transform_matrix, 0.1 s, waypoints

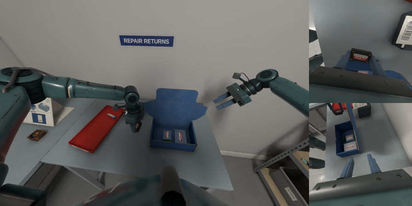R 561 -272 223, 1 67 -75, 100 -1 0, 40. L 452 148 118, 0 -1 -100, 99 -14 0, 57. Base. Head 7 40. Camera 114 10 579, 76 9 -65, 12 -99 0
right matrix: 0.006 1.000 0.009 0.561 0.746 -0.010 0.666 -0.272 0.666 0.003 -0.746 0.223; gripper: 0.040
left matrix: 0.141 0.990 0.003 0.452 0.990 -0.141 -0.005 0.148 -0.005 0.003 -1.000 0.118; gripper: 0.057
base: 0.000 0.000 0.000
head: 0.119 0.701

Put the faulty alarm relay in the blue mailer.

right matrix: 0.006 1.000 0.009 0.562 0.745 -0.010 0.667 -0.272 0.667 0.003 -0.745 0.224
left matrix: 0.091 0.996 0.002 0.470 0.996 -0.091 -0.011 0.056 -0.011 0.003 -1.000 0.117; gripper: 0.054
head: 0.111 0.689
